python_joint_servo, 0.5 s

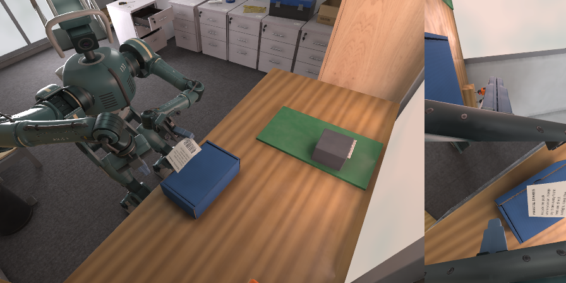R joints 133 44 -125 86 125 -82 57, 504 -252 995, 8 16 -98, 41 89 18, 0. L joints 68 6 -80 103 -27 -87 -29, 546 -71 1006, 99 -8 13, -15 -29 95, 0. Torso joints 260. Base. Camera 936 -493 1587, -39 55 -74, 85 52 -6
right.servo_j([2.325, 0.774, -2.174, 1.508, 2.181, -1.429, 1.002])
right.gripper.move(0.000)
left.servo_j([1.187, 0.099, -1.394, 1.799, -0.475, -1.526, -0.510])
left.gripper.move(0.000)
torso.move(0.260)
base.move(0.000, 0.000, 0.000)

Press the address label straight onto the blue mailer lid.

right.servo_j([2.326, 0.775, -2.174, 1.510, 2.181, -1.428, 1.003])
left.servo_j([1.187, 0.099, -1.394, 1.799, -0.476, -1.527, -0.510])
base.move(0.011, -0.065, 0.165)
